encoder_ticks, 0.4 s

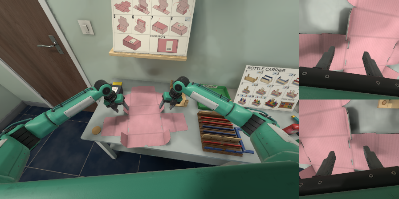R joints 47 37 -59 98 68 -83 48, 572 -144 821, 0 29 -96, 3 -96 -29, 64. L joints 49 38 -61 98 70 -82 49, 572 144 822, 0 -29 -96, -2 -96 29, 64. Torso joints 652. Base. Head -4 50. Camera 132 -5 1438, 64 -4 -77, -7 -100 0
2584,2469,1376,3165,2824,1108,2594,64,2601,2476,1354,3164,2839,1120,2609,64,652,0,0,2048,2003,2617

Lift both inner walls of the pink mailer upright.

2556,2568,1323,3240,2756,1087,2593,64,2574,2564,1313,3218,2773,1090,2592,64,652,0,0,2048,2003,2617
